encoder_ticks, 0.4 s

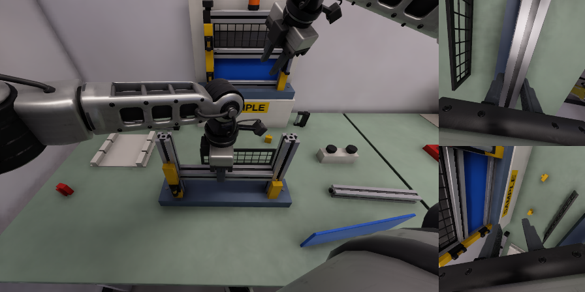R joints 117 66 -96 100 -92 83 117, 508 -341 316, 47 0 -88, -88 -12 -46, 37. L joints 93 -11 -99 80 -85 81 -23, 359 -136 119, 0 1 -100, -92 39 0, 30. Torso joints 404. Base. Head -22 45. Camera 115 -31 480, 65 -27 -71, -38 -92 0
3374,2800,952,3189,1005,2988,3385,37,3108,1927,921,2957,1077,2974,1787,30,404,0,0,2048,1793,2559

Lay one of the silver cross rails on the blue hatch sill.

3375,2800,952,3190,1005,2988,3385,37,3042,1915,862,2932,1026,2915,1783,0,404,0,0,2048,1793,2559
